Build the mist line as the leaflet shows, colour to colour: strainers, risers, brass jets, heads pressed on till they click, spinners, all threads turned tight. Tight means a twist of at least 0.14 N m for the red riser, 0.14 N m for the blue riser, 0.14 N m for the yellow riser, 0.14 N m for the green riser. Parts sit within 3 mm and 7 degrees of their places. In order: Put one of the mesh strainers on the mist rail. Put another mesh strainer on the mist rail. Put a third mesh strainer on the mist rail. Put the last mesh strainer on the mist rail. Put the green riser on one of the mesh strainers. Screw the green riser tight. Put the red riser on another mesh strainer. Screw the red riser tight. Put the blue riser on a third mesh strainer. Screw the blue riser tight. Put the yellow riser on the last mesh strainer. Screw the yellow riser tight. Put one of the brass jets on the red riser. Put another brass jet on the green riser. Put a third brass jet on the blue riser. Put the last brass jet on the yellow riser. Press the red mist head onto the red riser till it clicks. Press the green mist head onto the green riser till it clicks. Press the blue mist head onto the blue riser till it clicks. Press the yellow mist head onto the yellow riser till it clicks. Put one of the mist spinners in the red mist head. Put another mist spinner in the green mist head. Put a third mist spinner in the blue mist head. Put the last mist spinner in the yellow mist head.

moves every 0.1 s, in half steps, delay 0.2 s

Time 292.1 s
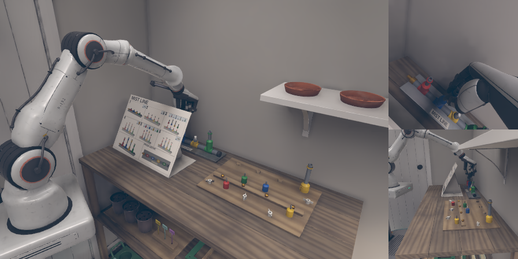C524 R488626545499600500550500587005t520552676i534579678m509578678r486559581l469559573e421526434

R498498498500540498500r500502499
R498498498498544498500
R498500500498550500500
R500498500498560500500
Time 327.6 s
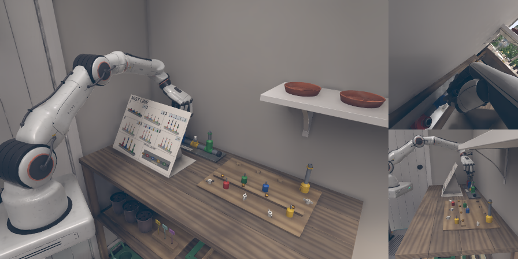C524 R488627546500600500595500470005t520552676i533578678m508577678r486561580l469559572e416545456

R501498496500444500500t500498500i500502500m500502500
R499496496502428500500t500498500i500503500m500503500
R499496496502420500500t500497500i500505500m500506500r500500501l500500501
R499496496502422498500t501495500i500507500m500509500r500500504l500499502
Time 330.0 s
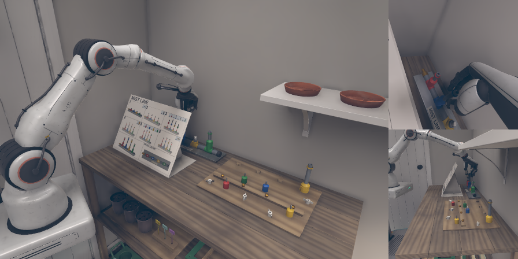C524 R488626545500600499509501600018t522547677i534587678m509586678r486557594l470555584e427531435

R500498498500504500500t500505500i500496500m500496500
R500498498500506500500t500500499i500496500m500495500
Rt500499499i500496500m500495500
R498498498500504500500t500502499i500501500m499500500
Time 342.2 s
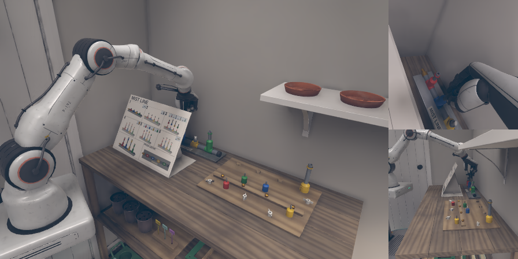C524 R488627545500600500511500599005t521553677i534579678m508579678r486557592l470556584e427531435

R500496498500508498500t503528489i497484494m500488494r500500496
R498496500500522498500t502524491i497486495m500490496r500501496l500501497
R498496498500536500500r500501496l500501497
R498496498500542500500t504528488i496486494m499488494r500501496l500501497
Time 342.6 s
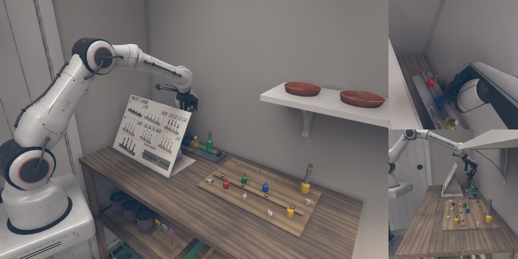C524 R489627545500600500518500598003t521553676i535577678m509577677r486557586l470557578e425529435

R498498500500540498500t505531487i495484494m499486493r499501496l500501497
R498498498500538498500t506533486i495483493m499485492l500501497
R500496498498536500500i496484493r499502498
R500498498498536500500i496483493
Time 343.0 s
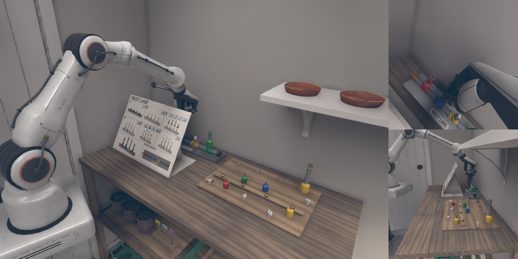C524 R488627545499600500546500589003t519553676i534577678m508577677r486558581l469559574e420526434

R500498498498536498500r500502499
R498496498498536498500
R500498498498540500500
R500498500498548500500
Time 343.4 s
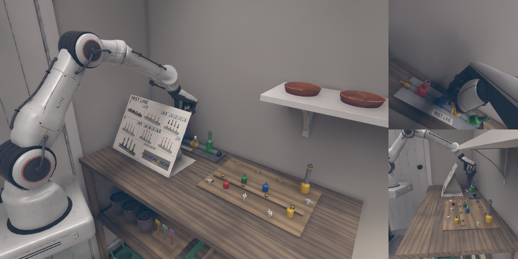C524 R488627545500600500568500573002t519553676i534577678m509577677r486560580l469559572e417526435

R500496498498556498500
R500496498498560498500
R500496498498558500500
R502496498498536500500
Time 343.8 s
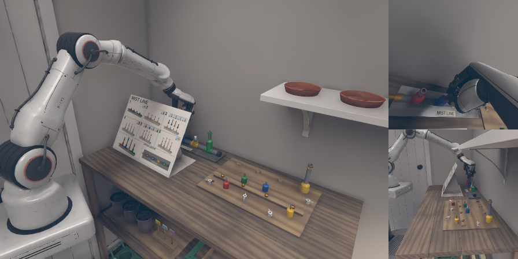C524 R488627545500600501591500542002t519553676i534577678m509577677r486561580l469559572e414528440

hold
Rt508533486m499486493
R500496498500500500500
hold
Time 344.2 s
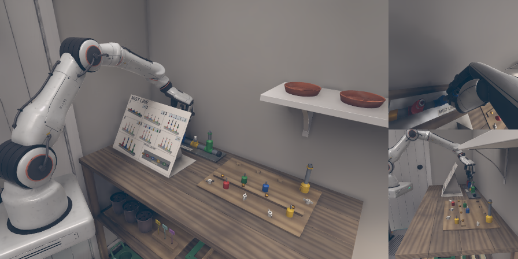C524 R488627546500600500598500522002t519553676i534576678m508577677r486561580l469559572e414531444

hold
R503496497500530500500
R502496498500560500500
R502496498498570500500
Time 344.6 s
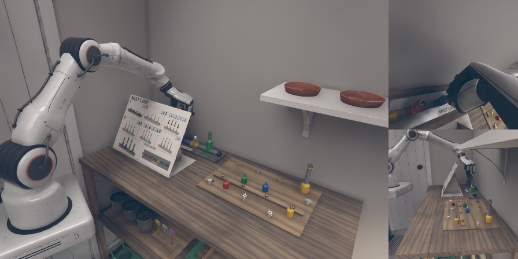C524 R488627546500600500598500522002t519553676i534576678m508577677r486561580l469559572e414531444

R502496498498564502500
R502496498498540502500
Rt510534486i496484493
hold
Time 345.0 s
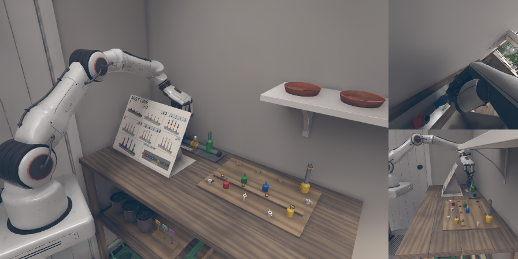C524 R488627546500600500596500472002t517553676i533575678m508577677r486561580l469559572e415545456

hold
R503496495500498500500t506518495i498492497m500493497
R503496495500492502500t499500500i500499500m500499500
R503496495501470504500t500499500i500501500m500501500
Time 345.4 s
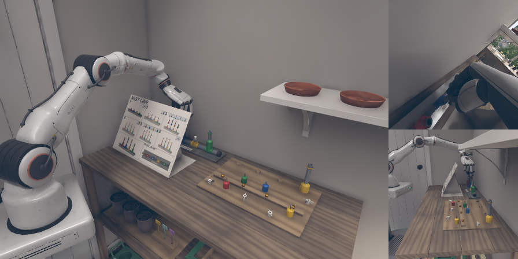C524 R488627546501600500596499470002t517553676i533575678m508577677r486561580l469559572e415545456

R503496495502444509500t500499500i500502500m500502500
R501496494502426511500t500500499i500503500m500503500
R501496496500418510500t500499499i500503500m500504500
R503496497500422510500t501493499i500511500m500509500r500500504l501498504
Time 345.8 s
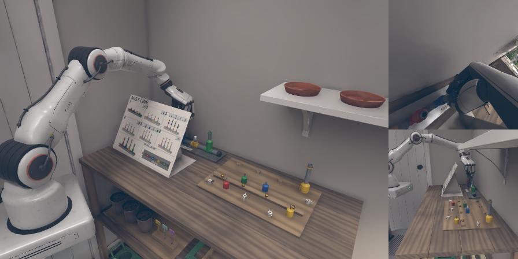C524 R488627546495600499600505507008t517549677i534578678m508579678r486561580l469559572e416535448

R503500497500440508500t503488500i499516499m501514500r500498505l500498504
R501516496501466504500t503486501i500516500m501515501r500497509l501497505
R499536496t502492501r500498507l501498507
R499548496502498500500m500504500r500500505
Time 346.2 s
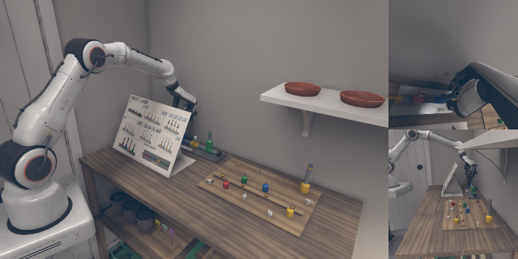C524 R489627546491599494587511548030t520540676i533592677m508592677r486559584l469557576e418531442

R501550496r500500503l500500505
R501542496r500500503
R500532498t501500500
R498524498r500499502
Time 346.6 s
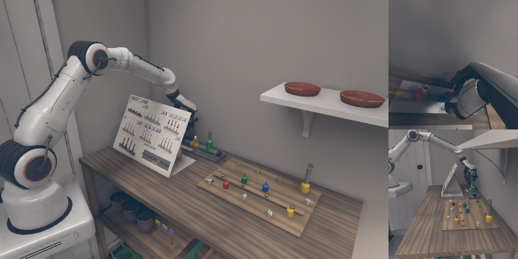C524 R489639545491599494586511550042t521535677i534598678m509598678r486558592l469555584e420534444

R498522498
R498512498
hold
hold
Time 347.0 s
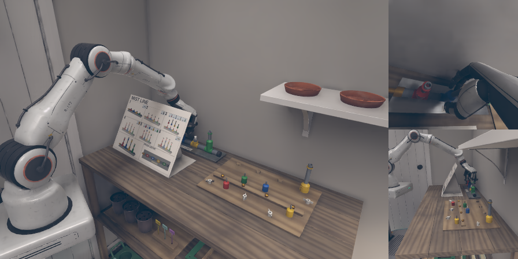C524 R488644545491599494586511550042t521535677i534598678m509598678r486557594l469555584e420535445

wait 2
Rt500506500i500495500m500495500
hold
Rt500505500i500495500m500495500
Rt500505500i500495500m500495500
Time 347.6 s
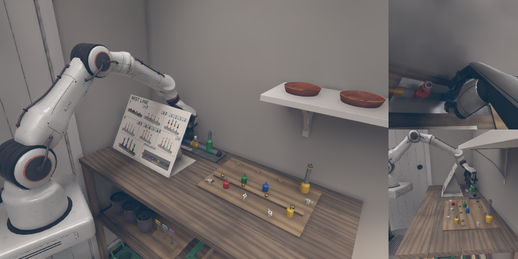C524 R488644545491599494586511550034t521539677i534594678m509594678r486557594l469555584e420535445

Ri500495500m500495500
Rt500499500i500495500m500495500
Rt500505498i499498499m500498499
Rt501515496i499495498m500495497r500501497l501501497
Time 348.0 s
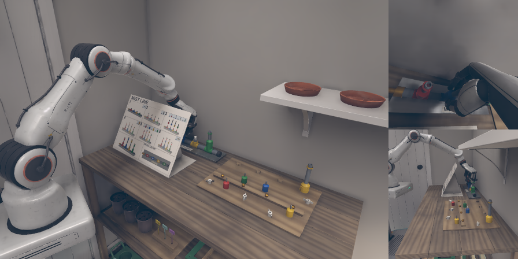C524 R488644546491599494586510550027t521541677i534589678m509589678r486557594l469555584e420535445

Rt502525493i498491497m500491496r500500496l501501496
Rt502525493i498489497m500489496r500500496
R500496498500512500500r500500496l501501496
R502496498500532500500t503524492i498488496r500500496
R502498498500548500500m499488495r500501496l500501497
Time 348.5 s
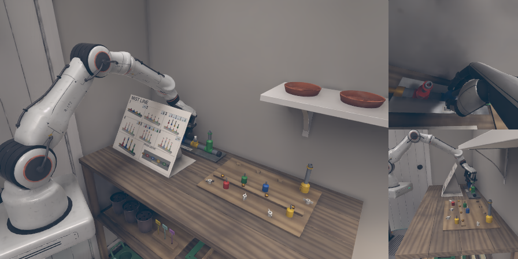C524 R488644545491599495586511550024t521544676i534589678m509589678r486557590l470556580e420535445

R500498498500552500500i498489497r500501496l500501497
R501496496500554500500
R501498496498554500500t508525492i498490497r499501496l500501497
R501498496498554500500
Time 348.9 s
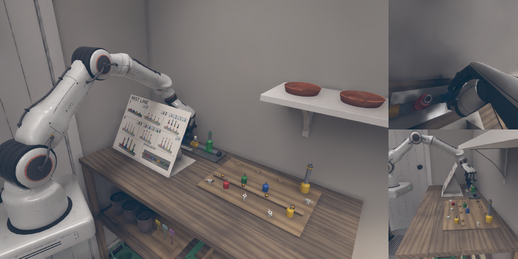C524 R488644546489599499598511518024t517544676i534588678m509590678r486558584l470558576e419538449

R501498496498552500500
R501498496498540500500t511525492r500502498l500501498
R501496496498518500500
Rt515525493l500500499
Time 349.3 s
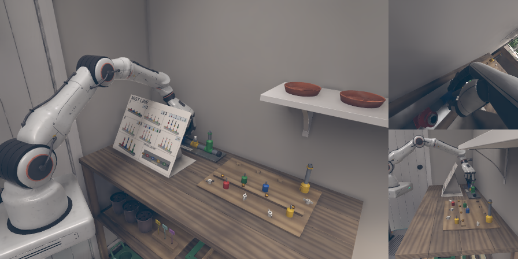C524 R488644546490600503597510480022t514544676i534587677m509589677r486559581l469559573e419545455

hold
R501496496500502502500
Rt517525492r499501499
hold
Rt509513497i499496499m500494498
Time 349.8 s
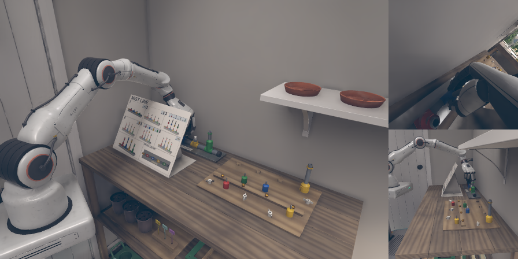C524 R488644546490599503597510476022t514544676i534587677m509589677r486560580l469559572e419548456

R501496496500500500500t499500500i499500500m500499500r501499500
Rt499499500i500501500m500501500
R501498496500500500500t500499500i500502500m500502500
R499498496500498500500t501499500i500502500m500502500
Rt501499500i500503500m500503500
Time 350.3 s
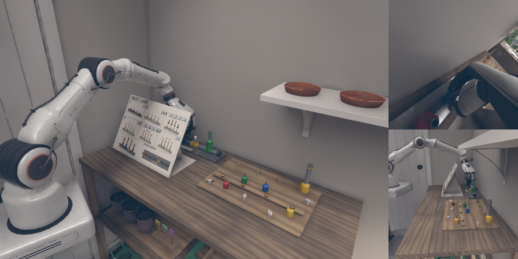C524 R489644546490600503597510477026t514542676i534588678m509590678r486560580l469559572e419547456

R498486498500498500500t503493500i500508500m500507500r500498503l501498505
R500466498t506492500m500506500r500498509l500498504
R500448498t505495500i500505500r499499507l501498508
R498442498t503499500r499499504l501499505
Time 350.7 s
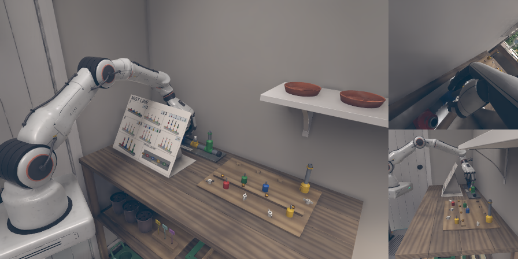C524 R489642546491600502597510479037t516537676i534594677m509596678r487558582l469558575e419546455

R498444498r500500503l500500504
R498446498t501501500i500501500r500500503l500500502
R500444498r500500503l500500502
R498442498r500500503l501500502
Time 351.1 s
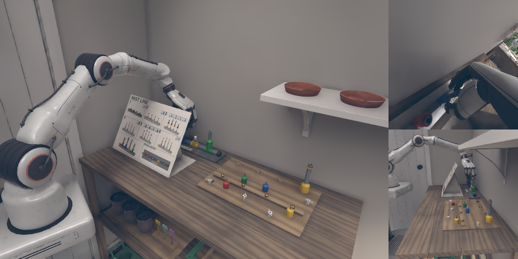C524 R489630546491600502597510478043t520534676i534597678m509598678r486557589l469557581e418543453

R499444496r500500503l501500502
R499446496l501499501
R508446481500494500500l500499501
R520446455498484500500l500499501
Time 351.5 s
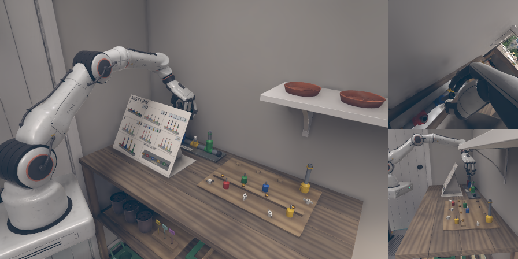C524 R489618546491600502597510478042t521535676i534598678m509598678r486557593l470556584e417541452

R535450432498478498500
R552456421501474494500
R565470424502472492500
R578486431502470490500
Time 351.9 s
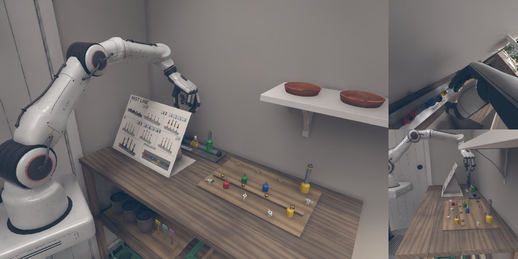C524 R494608536492600500599508491042t521535676i534598678m509598678r486557593l469555585e417529440

R584502440504472489500
R590512443506476489500
R587518445506480489500
R587520439506482489500
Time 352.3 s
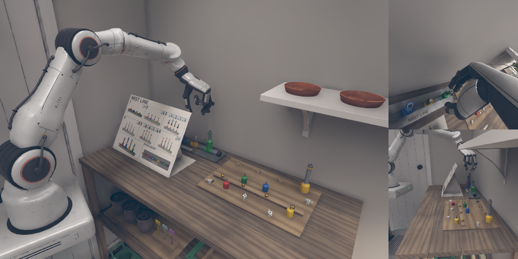C524 R512606521498600501599501513042t521535676i534598678m509598678r486557594l469555585e420522428

R582520432506484489500
R576518424506488491500
R569518419508492491500
R565516414508494491500
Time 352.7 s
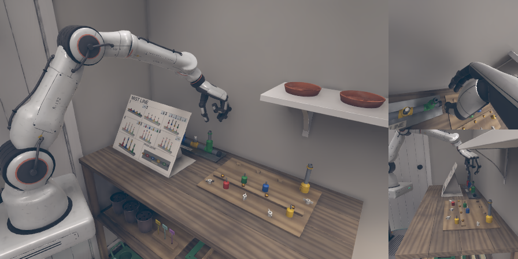C524 R529610510504600505596495526042t521535676i534598678m509598678r486557594l469555585e424521423

R560516411506498493500
R557514406506500493500
R553514407506500493500
R553514405505500495500
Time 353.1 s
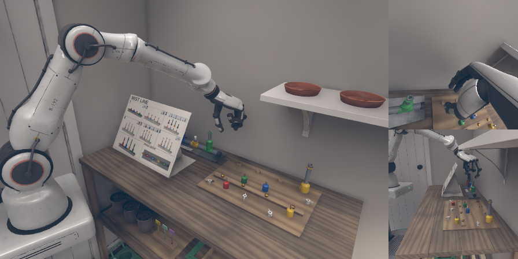C524 R543614492509599509595489531042t521535676i534598678m509598678r486557594l469555585e427520415

R552514411505502495500
R555514416505502495500
R556514420505500495500
R557512424508500493500
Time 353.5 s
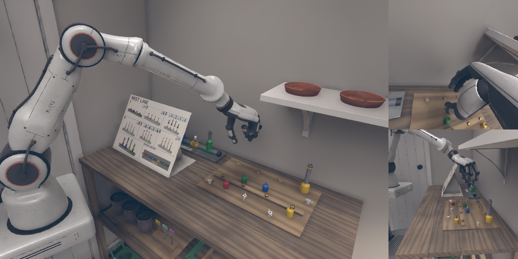C524 R557618470513598514594483530042t521535676i534598678m509598678r486557594l469555585e432520407

R558508431508500493500
R563508434506500493500
R571510433508500493500
R580510439508498491500
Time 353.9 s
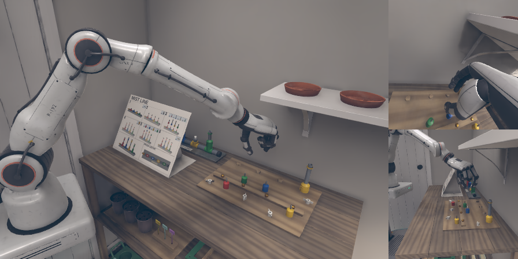C524 R570621454516597519593478529042t521535676i534598678m509598678r486557594l469555585e440524402

R589508445508498490500
R593506456508500491500
R598502464508502491500
R597496478506502491500
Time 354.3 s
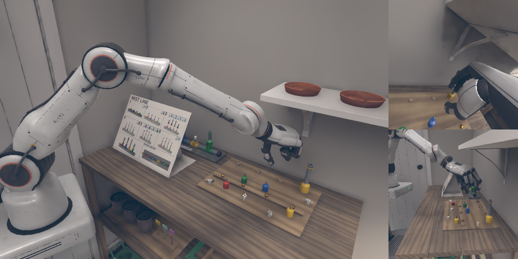C524 R586623443520595524592473529042t521535676i534598678m509598678r486557594l469555585e450532398

R591492493504502493500
R581490505501504494500
R565490512501506494500
R540488515
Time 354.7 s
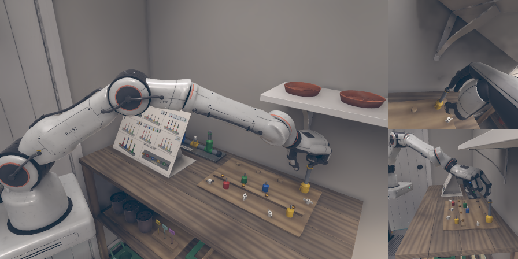C524 R610624437524593527591469527042t521535676i534598678m509598678r486557594l469555585e467554396

R516492510
hold
hold
R497496503
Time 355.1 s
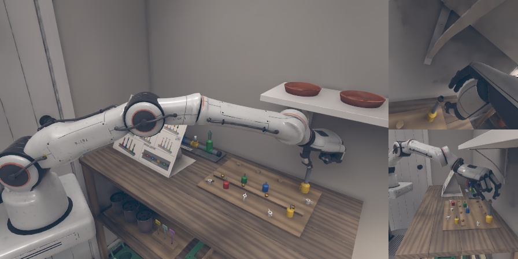C524 R618623438526593527591467526042t521535676i534598678m509598678r486557594l469555585e470561397

hold
hold
hold
hold
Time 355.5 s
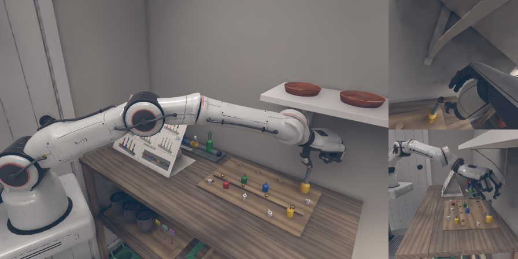C524 R618622439527592527591466525042t521535676i534598678m509598678r486557594l469555585e470561397

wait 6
R496498501
hold
R496496501
hold
hold
R494522511498500500500
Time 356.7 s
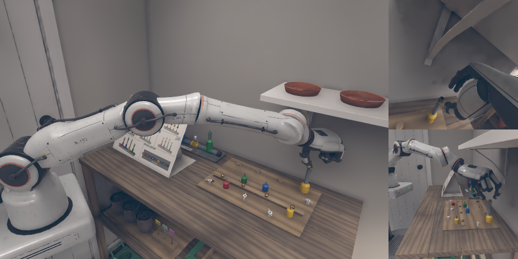C524 R617622439527592527591466525042t521535676i534598678m509598678r486557594l469555585e469561397

R490544520
R489556524
R490550520
R491542514
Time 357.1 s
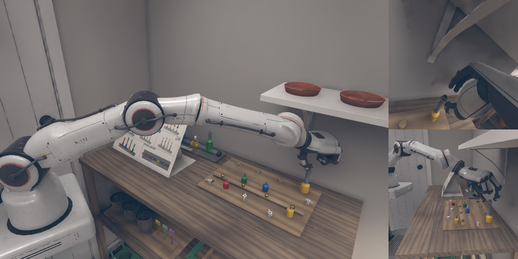C524 R616629442527593526591467525042t521535676i534598678m509598678r486557594l469555585e470562399

R494530507
R496512501
hold
R498496500
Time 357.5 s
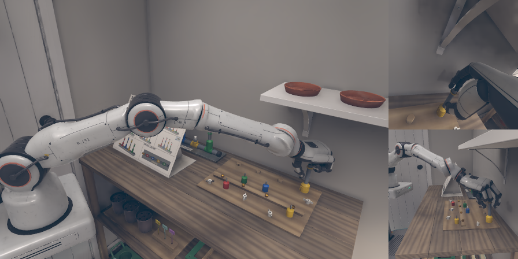C524 R615638444527593526591467525042t521535676i534598678m509598678r486557594l469555585e470563400

hold
hold
Rt501502500i500499500m500497500
Rt501504500i500497500m500495500
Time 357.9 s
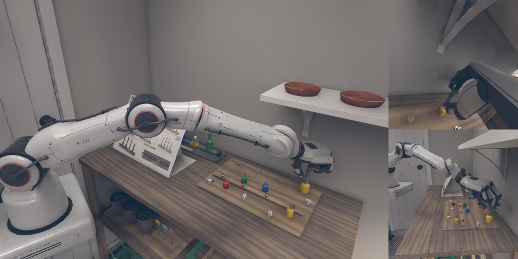C524 R615638444527593526591466525042t521535676i534598678m509598678r486557594l469555585e470563400

Rt500504500m500495500
Rt500504500i500497500m500495500
Rt500503500i500497500m500495500
Rt500503500i500497500m500495500
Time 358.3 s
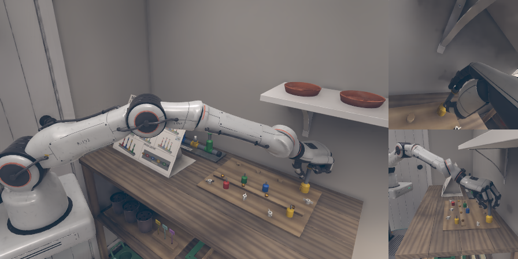C524 R615638444527593526591466525034t521539676i534595678m509593678r486557594l469555585e470563400

Rt500503500i500497500m500495500
Rt500503500i500497500m500495500
Rt500503500i500497500m500495500
Rt500504500i500497500m500495500
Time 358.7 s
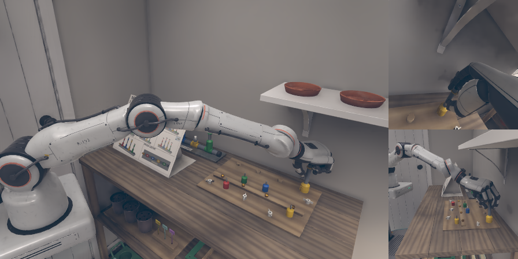C524 R615638444527593526591466525024t522543676i534591678m509586678r486557594l469555585e470563400

Ri500497500m500495500
Rt500504500i500496500m500495500
Rt500504500m500495500
Rt499504500i500496500m500495499
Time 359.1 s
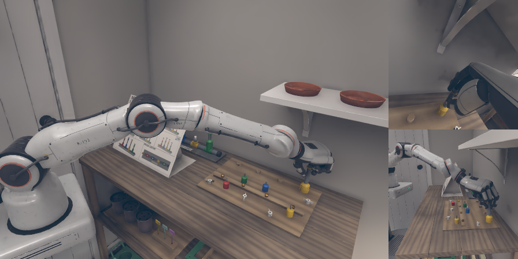C524 R615638444527593526591466525016t522547676i534588678m509580678r486557594l469555585e470563400

Rt499499500i500496500m500500499
Ri500496500
Ri500496501
Ri500496500
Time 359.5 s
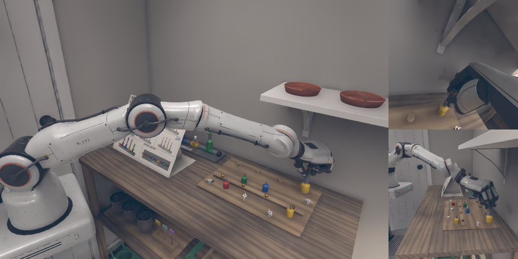C524 R615638444527593526591466525012t522547677i534582678m509578678r486557594l469555585e470563400

Ri500494500
Rt500505499i499498499m500499500
Rt501511498i499497499m500497499r500500497l501501497
Rt502516496i498496498m500495498r500500496l501501496
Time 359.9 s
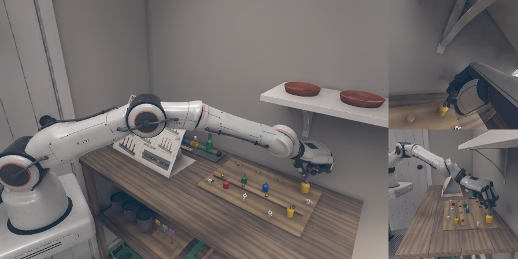C524 R615637444527593526591466525011t521546677i534578679m509578678r486557594l469555585e470563400

R496494499i499494498r500500496
R498476500t501510497i499495498r500500496l501501496
R496456499t501511497r500500496
R489448485498500498500t501512496r500501496l501501497
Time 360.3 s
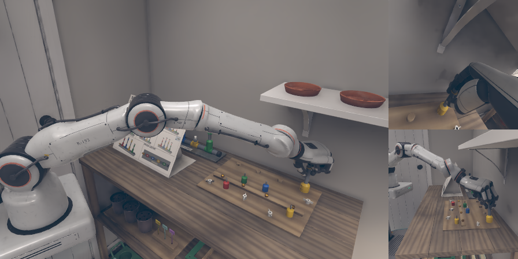C524 R615636444527593526591467525008t521549677i534578678m509578677r486557589l470556580e470563400

R476456470499498496500t501510497i499498499r500501496l500501497
R455464462497494493500t501509497r500501496l500501497
R435468460497490493500t501510497i499497499r499501496l500501497
R417470466497486493500t500511497i499496499m499495498r499501497l500501497
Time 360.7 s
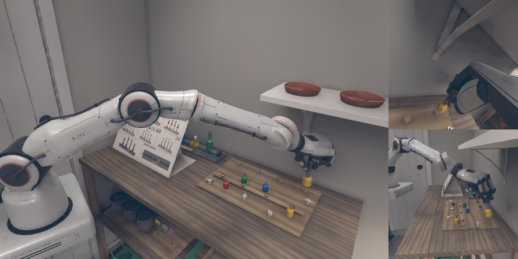C524 R611627439529592526589464527007t522549676i533578677m509578677r486558583l470558576e465551397

R402470479497480493500t500513496m499494497r499502498
R394474500497478495500i499495498r500502498
R393476512498476500500t501515496i499494498m500493497l500500499
R393480522500476502500r500502499
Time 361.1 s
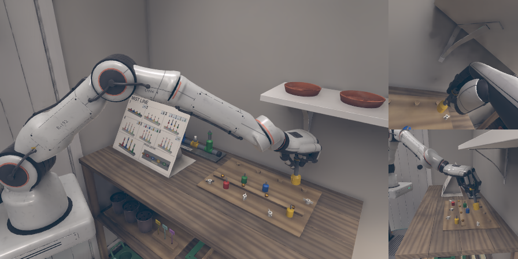C524 R594621434532591527583459537006t522550676i533578678m509577677r486560580l469559573e455537393

R394482528500476502500
R394482535500474502500
R398482539500474502500
R401482544499472504500
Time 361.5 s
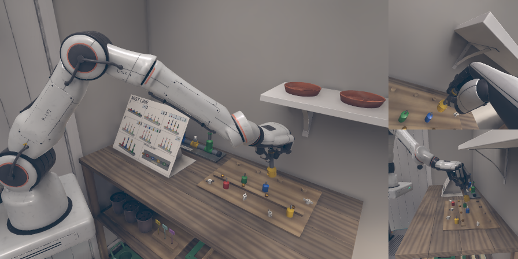C524 R568616440529590532574458552006t522550677i533577677m509577677r486561579l469559572e438521392

R402480549499472504500
R405478553499470506500
R408476558499468506500
R414476566498466508500
